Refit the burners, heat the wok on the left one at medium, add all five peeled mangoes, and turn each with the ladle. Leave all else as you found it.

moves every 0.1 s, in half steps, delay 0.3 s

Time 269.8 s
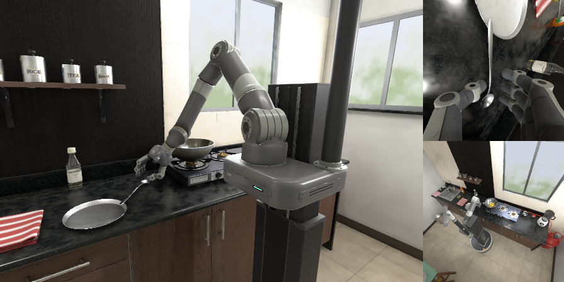C512 R416599518436576509424436510029t500472676i530526678m500525678r470525678e511463496

hold
R488518504
R476538509500500498500t500503500i500498500m500498500r500499500
R466554513500500494500t500501500m500499500
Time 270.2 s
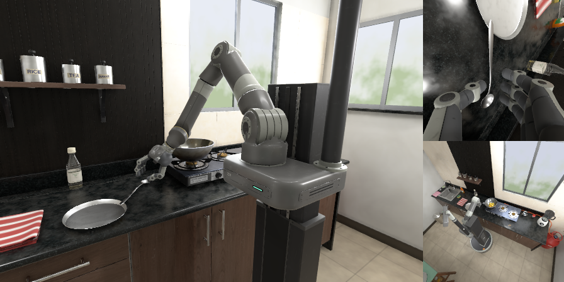C512 R416599518436577509424436510029t500472676i530526678m500525678r470525678e512463497

R460558515500500494500t500504499m500498500r500498500
R466552511t500500501m500499500r500499500
R474540507
R478530505t500499500
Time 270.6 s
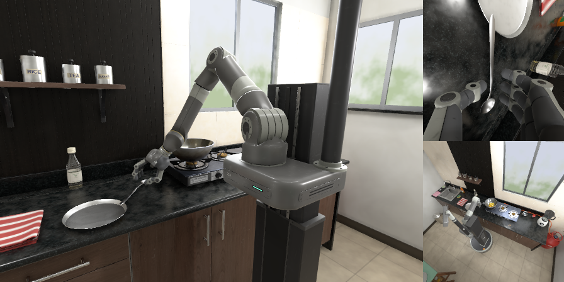C512 R411607520438578508423437510027t500474676i530524678m500524678r470525678e505470499

R480524503m500501500
R488514502
hold
hold
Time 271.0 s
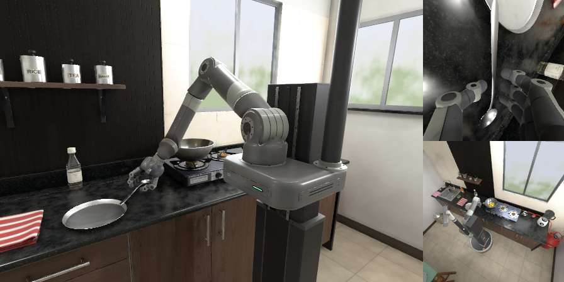C512 R405617522439579508422438510026t500474676i530524678m500524678r470524678e498479502

Rt500502500i500498500m500497500r500497500
Rt500504499r500498500
Rt500502500r500498500
R500500500t500506498i500497499m500497499r500497499
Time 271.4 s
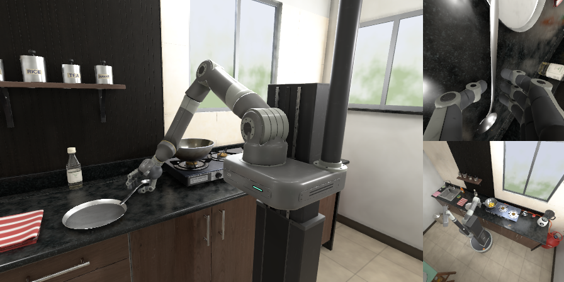C512 R403619522439579508422438510027t500474675i530524678m500524678r470524678e496480502

Rt500501501i500497500m500497500r500497500
Rt500503499i500498499m500498499
Rt500511496i500494498m500494498r500494498
Rt500501500i500499500m500499500r500499500
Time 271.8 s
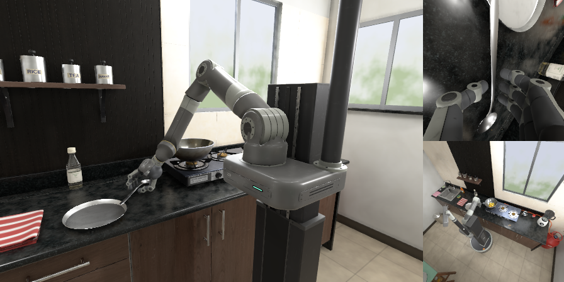C512 R403619522439579509422438510021t500477675i530522678m500521678r470521678e496480501

Rt500506498i500497499m500497499r500497499
Rt500497502i500502501m500502501r500502501
Rt500504499i500498500m500498500r500498500
Rt500497502i500502501m500502501r500502501
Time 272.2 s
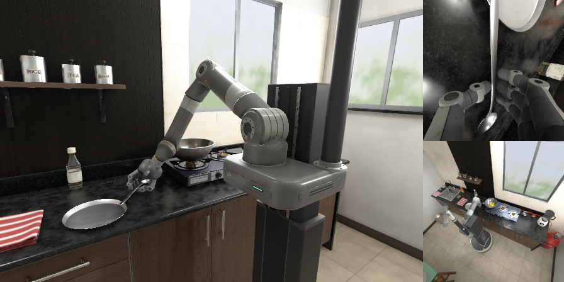C512 R403619522439579508422438510010t500484673i530517676m500517676r470517677e496480501

Rt500505498i500497499m500497499r500497499
Rt500513495i500493498m500493498r500492498
Rt500515493i500492497m500491497r500491497
Rt500510496i500495498m500494498r500494498
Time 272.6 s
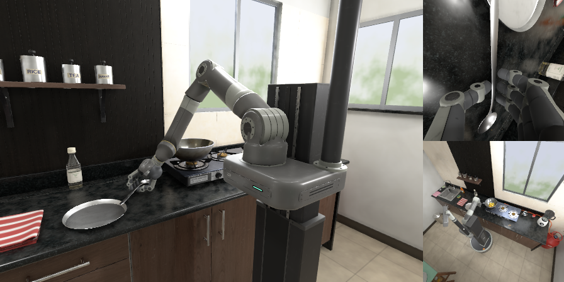C512 R403619522439579508422438510010t500484674i530517677m500517677r470517677e496480501

Rt500506498i500496499m500494498r500494498
Rt500512494i500491497m500489496r500490496
R500500500t500515493i500489497m500488496r500489496
R500498500t500516493i500489496m500488496r500488496
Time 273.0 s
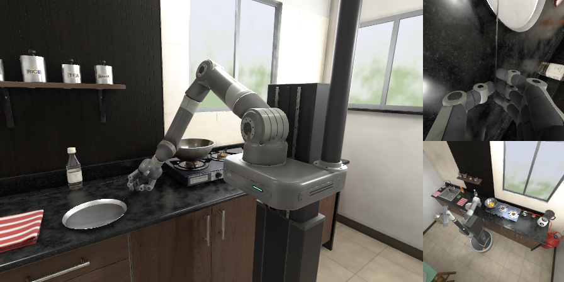C512 R403619522439579509422438510000t500492671i530513676m500514676r470513676e496480501

R502498500m500488495
R502498500t500516492i500489495m500487494r500487495
R500496500i500488495m500486494
hold
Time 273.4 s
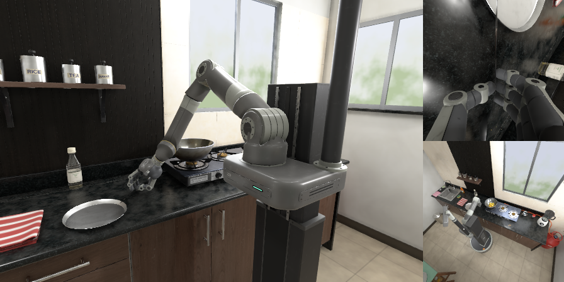C512 R403618522439578508422438510000t500492671i530512676m500512676r470512676e496480501

hold
hold
R500498500
R500488500
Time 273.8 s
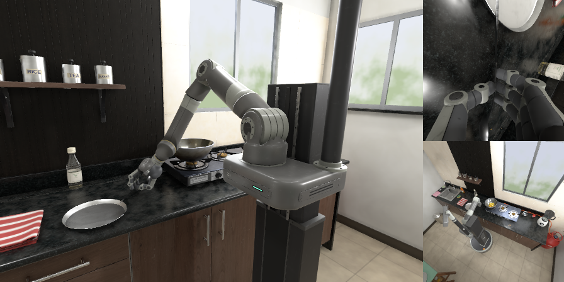C512 R403618522439579508422438510000t500493671i530511676m500512676r470511677e496480501

R500476500
R500464500
R500458498
R500460500
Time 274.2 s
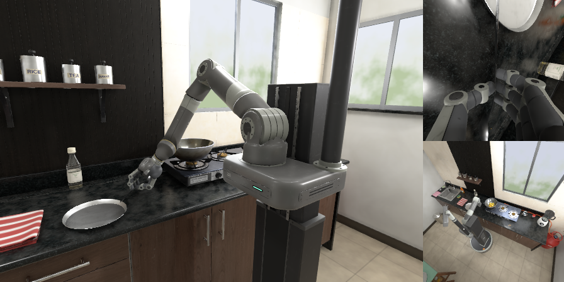C512 R403617522439579508422438510000t500493671i530511676m500512677r470511677e497479501

R500468500
R500482500
hold
hold
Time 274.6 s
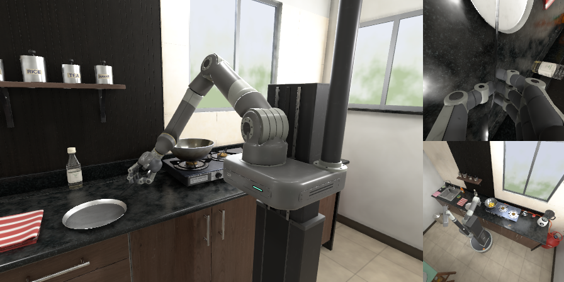C512 R403608522439579509422438510000t500493671i530511676m500512677r470511677e501474500

hold
Rt500515493m500486494r500487494
hold
hold
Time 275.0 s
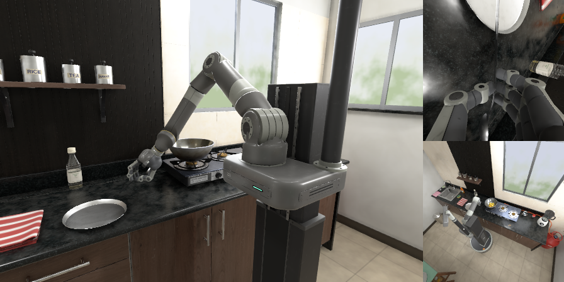C512 R403606522439579508422438510000t500493671i530511676m500512677r470511677e503473500

R502474498
R502446498500502500500
R508424496498512498500
R514414490496522496500
R518412486494534496500
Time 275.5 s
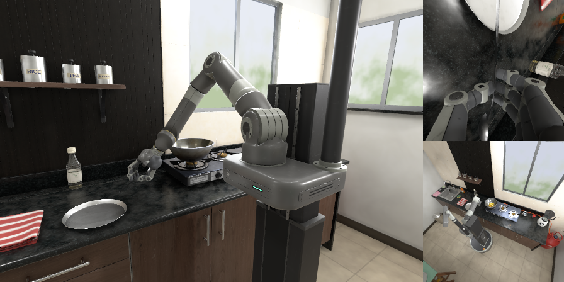C512 R403606522439579508422438510000t500492672i530511676m500512677r470511677e504472500

R522414483490544496500
R524412483490548496500
R528412483490550496500
R533404481490552494500
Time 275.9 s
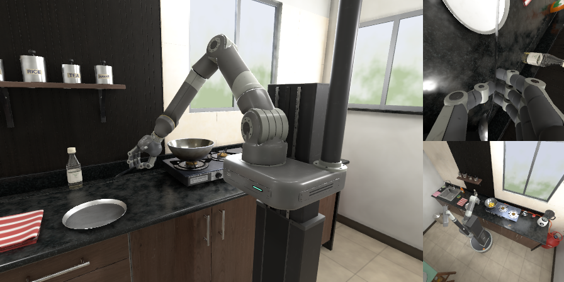C512 R406586520442580516424440525000t500492672i530511676m500512677r470511677e507456487

R537394481490552494500
R540398485492552494500e532458409
R540412491490552494500e532472435
R538430501490552494500
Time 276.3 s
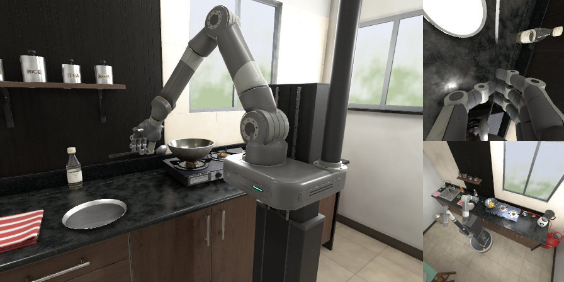C512 R413566517453583529438445556000t500492672i530511676m500512677r470511677e507440461

R536450507490552494500
R536468515490552498500
R537484521490552500500
R545494529490552502500
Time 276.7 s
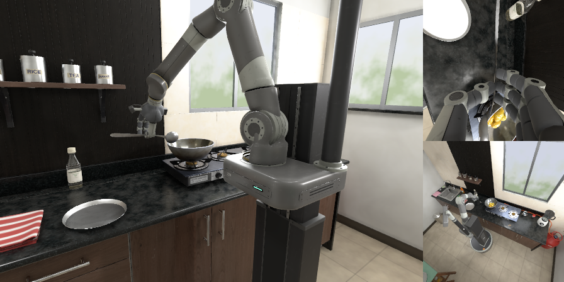C512 R422547515469587538464452580000t500492672i530511676m500512677r470511677e514433445

R551498535492550504500
R563500544494550506500
R575500550494552508500t500514493i500487494m500485493r500487494
R586500558496550508500
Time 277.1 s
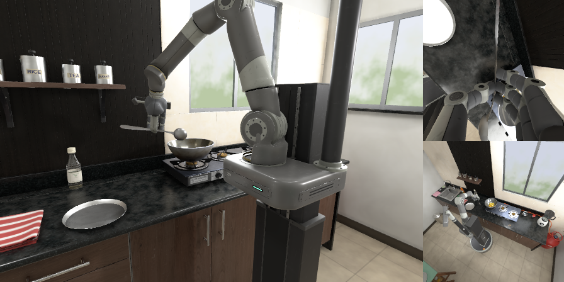C512 R431542519484590540499459591000t500492672i530511676m500512677r470511677e514433443

R596500565496550508500
R596500567494550508500
R590498566494550508500
R578498566496550508500e501506530
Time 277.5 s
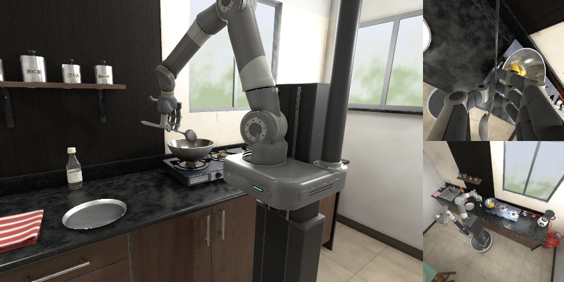C512 R448542530495592540536465586000t500492672i530511676m500512677r470511677e516432444

R568500566496550508500
R558498568496550508500
R544500567496550508500
R532500567500550510500
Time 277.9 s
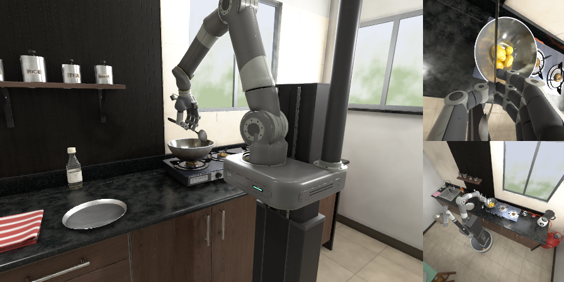C512 R468542545503593536569472567000t500492672i530511676m500512677r470511677e517433449

R524500567502550510500
R514498556502542508500
R505498544502530504500
R499498524502516502500t500514494
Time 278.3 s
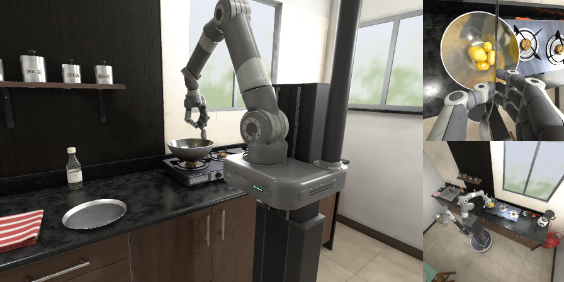C512 R478543560509595531591480535000t500492672i530511676m500512677r470511677e513437458

R498500508
hold
hold
hold
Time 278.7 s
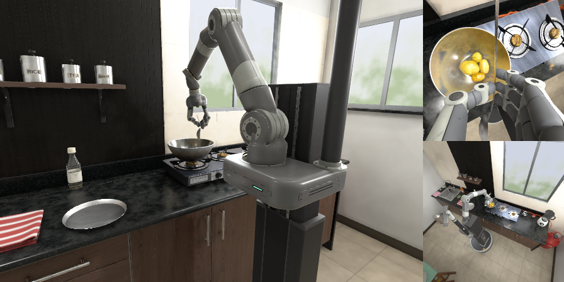C512 R480542570513595529598483512000t500492672i530511676m500512677r470511677e508441465

R490494516510496502500
R477488533522492503500
R467484551532488505500
R458482565540484505500
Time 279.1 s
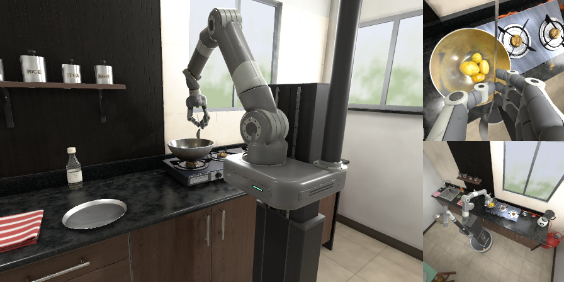C512 R480543570513595529598483512000t500492672i530511676m500511677r470511676e508441465

R454484571544482505500e484506496
R456490569544484507500
R471506547536488507500
R485522526530492505500
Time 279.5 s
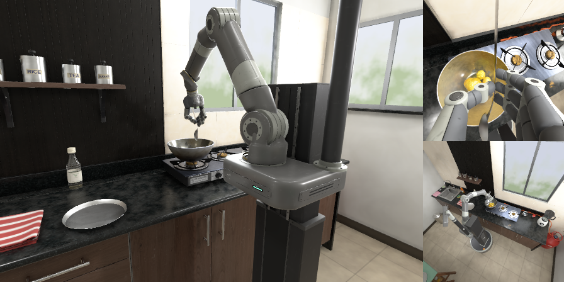C512 R473539582506586550597483517000t500492672i530511676m500511677r470511676e506441463

R492532514526496505500
R494536510524498505500
R496546506520498505500
R498552502516498504500
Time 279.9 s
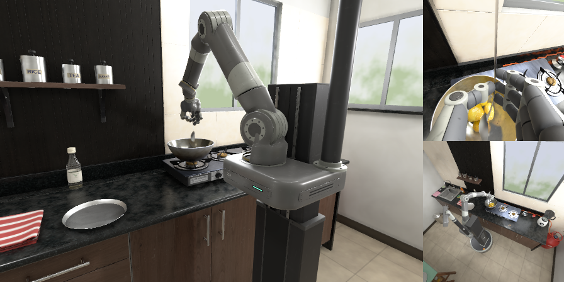C512 R467540593498569572596482521000t500492672i530511676m500511677r470511676e498445462

R502552502510500502500
R502550502
R502548500
R498542498502500494500e464540499
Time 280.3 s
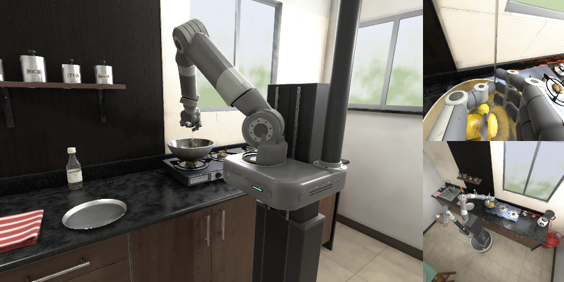C512 R465550595494558581596483520000t500492672i530511676m500511677r470511676e477457456

R482530494509500470500e435568470
R468520489513500448500e410604440
R462520487514500442500e412624434
R468522489516502442500e428628442
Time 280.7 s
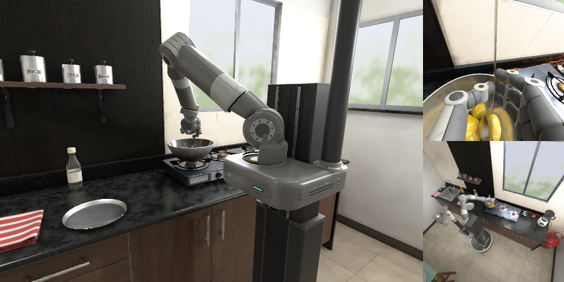C512 R466560595495557582596481519000t500492672i530510676m500511677r470511677e467467456

R474528491518502440500e441634452
R476534493518500440500e453640461
R486524496511500460500e475594477
R504500500504502484500e492534492
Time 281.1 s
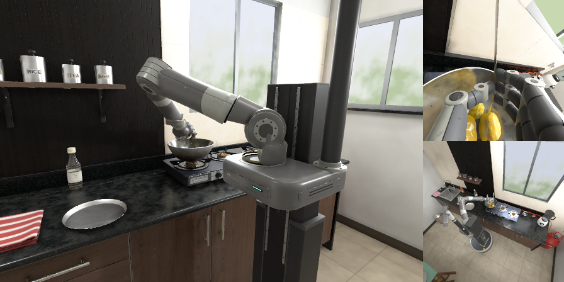C512 R460565593513548587583447517000t500492672i530510676m500511676r470510676e450490444

R528470505498502510500
R540450509493500532500e522416515
R548438511491498540500e537384525
R550444511489498540500e551374535
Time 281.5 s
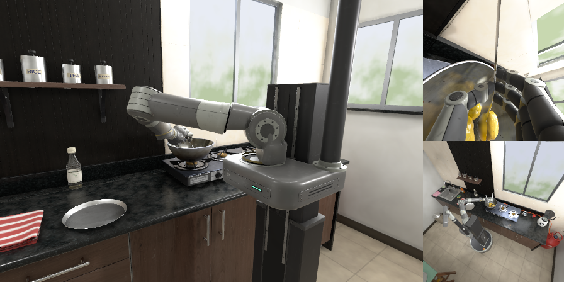C512 R457569593528533590560421510000t500491673i530511676m500511676r470509676e444509439

R550456511489500538500
R548464511489500538500
R550464511489500538500
R550464511489500538500
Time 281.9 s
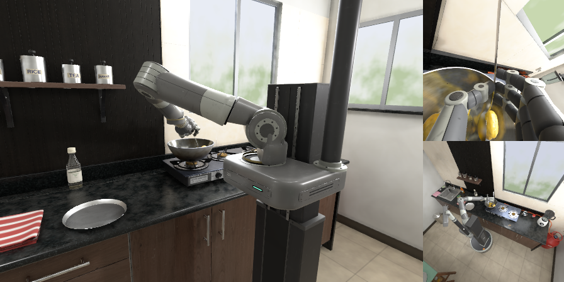C512 R466557595517544588579441515000t500491673i530511676m500511676r470509676e451487444

R546468511491498534500
R536472509491498528500
R530478507491498524500
R528480505493498522500
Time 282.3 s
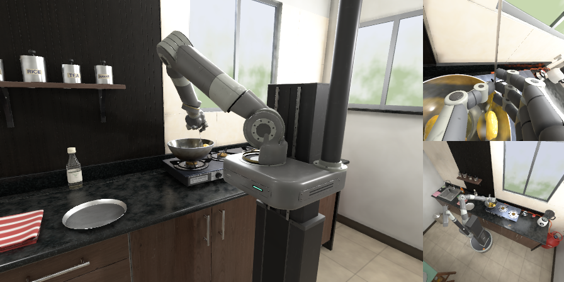C512 R476550597503554584593467517000t500491673i530511676m500511676r470509676e470462454

R528482505493500522500
R528482507493500522500
R518482502492498516500
R498480494488496504500
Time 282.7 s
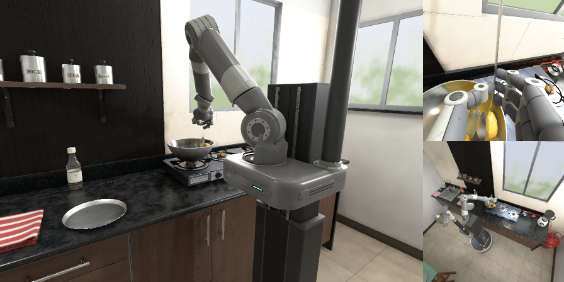C512 R483545599491557582597487519000t500491673i530511676m500511676r470509676e491448462

R486480490484496496500
R482478490484498492500
R486476492484498492500
R484482482480496491500
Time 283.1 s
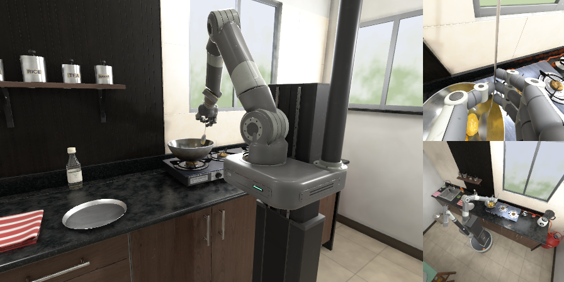C512 R487541599485561578598499520000t500491673i530511676m500511676r470509676e509441466

R489494462468496485500e530498507
R488504444459496479500e498504504
R486516430453496477500e476508507
R490526426451496475500e470514515
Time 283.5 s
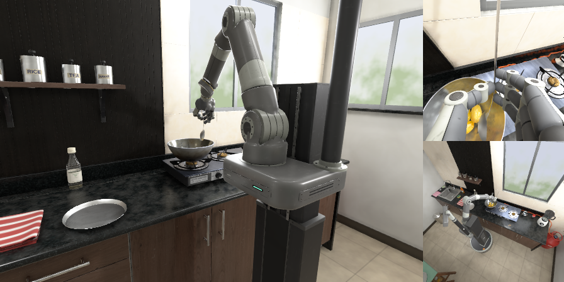C512 R483536596488571569597495522000t500491673i530511676m500511676r470509676e522439468

R496524438459496479500e473516521
R499518456468498485500
R499510476482500492500
hold
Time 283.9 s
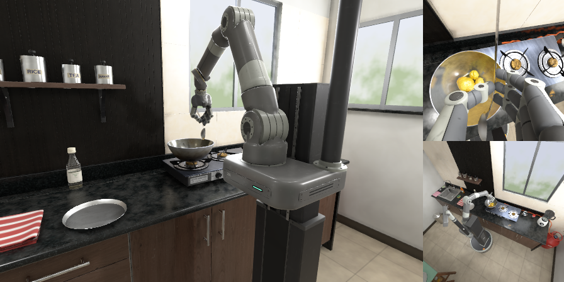C512 R482539581501591542595486528000t500491673i530511676m500511676r470509676e519440469

R500502498
hold
hold
hold
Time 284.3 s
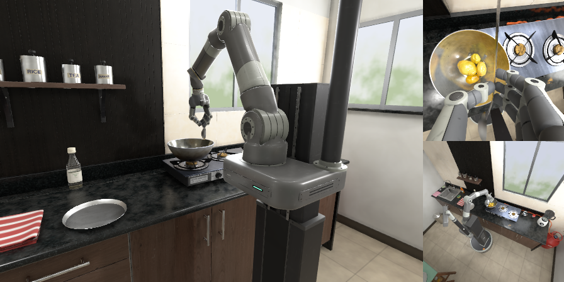C512 R482542575507596529594484531000t500491673i530511676m500511676r470509676e516442471

hold
R492496508510518496500
R486490514522540495500
R478488515528548493500
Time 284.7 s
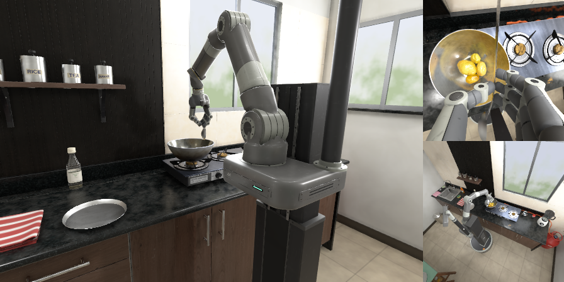C512 R482542575507596529594484531000t500491673i530511676m500511676r470509676e516442471

R478488517530552493500
R477488521532554491500
R477488523532554491500e428538504
R477496519532554491500e426548510
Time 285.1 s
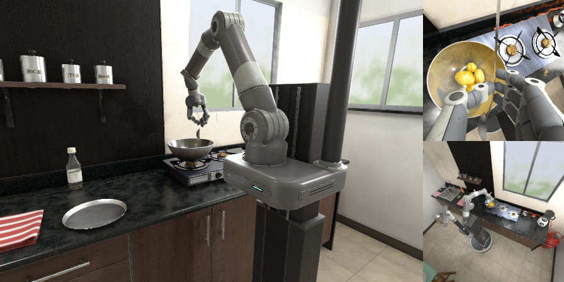C512 R479540578518591538598478505000t500491673i530511676m500511676r470509676e509443469

R482504516532552491500
R484522508532536489500
R486538500528516485500
R492552494522504485500
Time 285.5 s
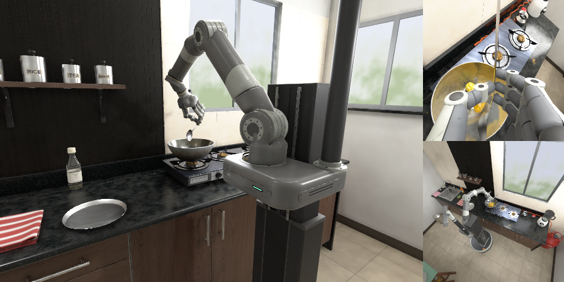C512 R475538583541579546589477460000t500491673i530511676m500511676r470509676e493451470

R496562492518500486500i500487494m500485492r500489495
R498562494510500492500
R498556498e484524510
R502550498e490520514
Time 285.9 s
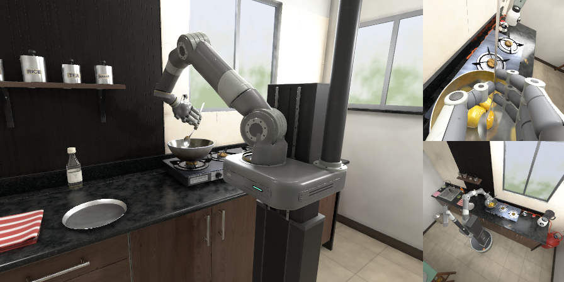C512 R473545583556564553578480441000t500491673i530511676m500511676r470509676e479461469

R502544502498500498500e488524514
R496530518487500480500e479554533
R491516534473500463500
R493516540467500457500
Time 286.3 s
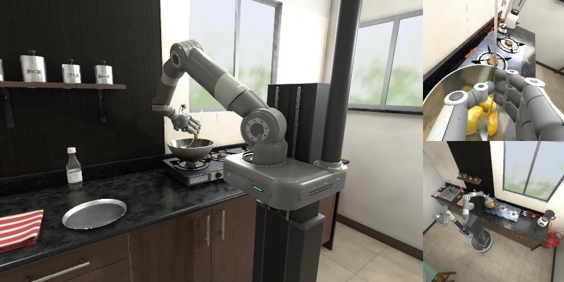C512 R473558583558560556578480440000t500491673i530510676m500511676r470510676e474467470

R497520536469500459500
R497522528473500463500
R497520522479498469500
R498520516483498476500
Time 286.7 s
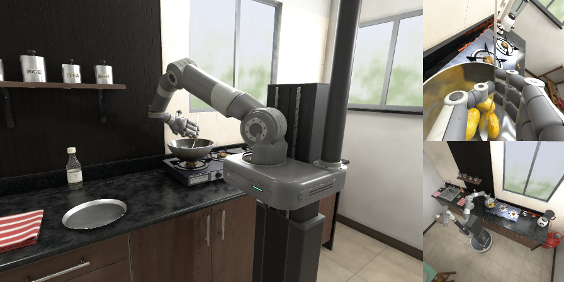C512 R472563589571553546570453446000t500491673i530510676m500511676r470510676e468485480

R500516512485500478500
R500516510487500478500
R500512506488498482500
R504502500492498490500
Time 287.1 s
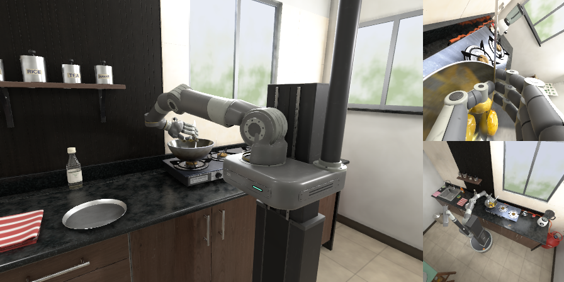C512 R471567594583542537556429457000t500491673i530510676m500510676r470510676e466509489

R510484494500500500500
R516474490508500508500
R516472486512500514500
R516472484512500516500
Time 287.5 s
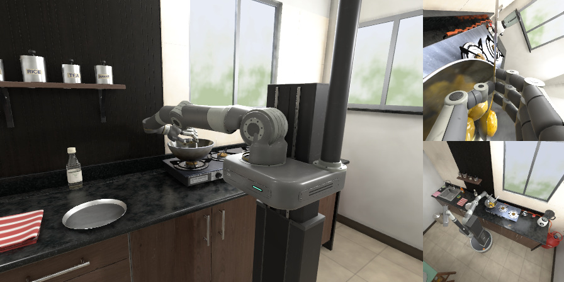C512 R471570595587535534547419464000t500491673i530510676m500510676r470510676e468523494

R516470484510500516500
R516470484510500516500
R518470486512500516500e503430468
R524466483515500520500e503422454
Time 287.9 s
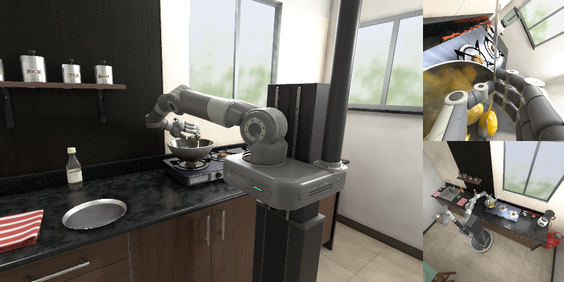C512 R475564593584540537553427458000t500491673i530510676m500510676r470510676e466504487

R535460473519500529500e510402438
R543458467523500535500e516396426
R545458465523500535500e520404423
R545458465523500535500e522414423
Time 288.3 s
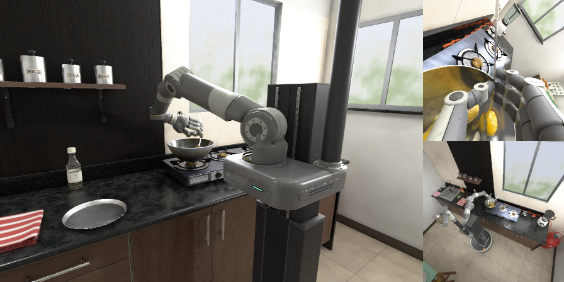C512 R479558589578547542563439451000t500491673i530510676m500510676r470510676e466487479

R549456463527500539500e526420413
R557454458531500543500e537422405
R539452467517500538500e546432435
R498452494489500526500e554450491
